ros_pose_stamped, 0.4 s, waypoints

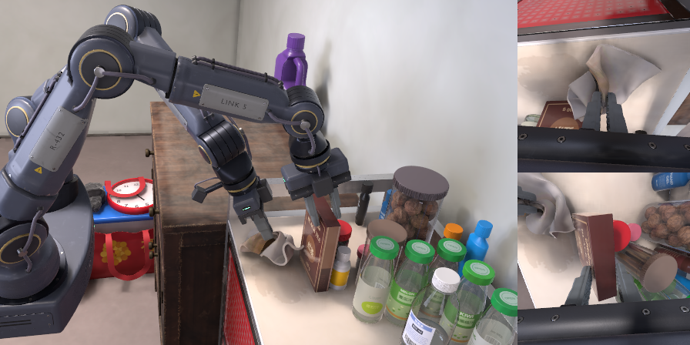R 620 -240 159, 34 -1 -94, 94 1 34, 31. L 539 -146 54, 46 -9 -89, 19 98 0, 7. Camera 282 -980 716, 23 83 -51, 97 -21 9
right_pose: {position: {x: 0.6204, y: -0.2397, z: 0.1594}, orientation: {x: 0.692, y: 0.701, z: 0.118, w: 0.127}}
right_gripper: {position: 0.0314}
left_pose: {position: {x: 0.5394, y: -0.1457, z: 0.0539}, orientation: {x: 0.091, y: 0.967, z: -0.024, w: 0.238}}
left_gripper: {position: 0.0069}

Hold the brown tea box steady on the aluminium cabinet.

right_pose: {position: {x: 0.6203, y: -0.2399, z: 0.1590}, orientation: {x: 0.692, y: 0.700, z: 0.123, w: 0.128}}
right_gripper: {position: 0.0294}
left_pose: {position: {x: 0.5391, y: -0.0818, z: 0.0955}, orientation: {x: 0.056, y: 0.972, z: -0.015, w: 0.227}}
left_gripper: {position: 0.0046}
